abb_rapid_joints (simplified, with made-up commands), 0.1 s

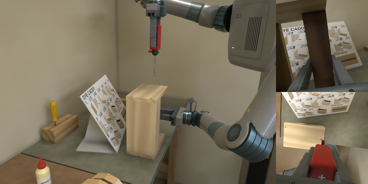R joints 109 42 -88 125 110 -94 117, 461 -169 464, -1 0 -100, -55 -84 0, 42. L joints 34 12 -104 99 -64 -69 -79, 479 -163 135, 85 -52 0, -52 -85 0, 50. Torso joints 864. Base. Camera 733 763 538, -19 -93 -30, -98 20 0
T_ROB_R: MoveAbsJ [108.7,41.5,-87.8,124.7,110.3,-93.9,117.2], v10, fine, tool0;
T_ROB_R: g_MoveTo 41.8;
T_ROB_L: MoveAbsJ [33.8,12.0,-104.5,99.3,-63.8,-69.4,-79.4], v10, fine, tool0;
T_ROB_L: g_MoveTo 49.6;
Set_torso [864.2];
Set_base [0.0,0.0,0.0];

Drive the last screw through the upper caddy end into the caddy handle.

T_ROB_R: MoveAbsJ [108.5,41.3,-87.8,124.9,110.1,-93.5,117.5], v40, fine, tool0;
T_ROB_R: g_MoveTo 31.5;
T_ROB_L: MoveAbsJ [33.8,12.0,-104.5,99.2,-63.8,-69.2,-79.0], v10, fine, tool0;
T_ROB_L: g_MoveTo 39.5;
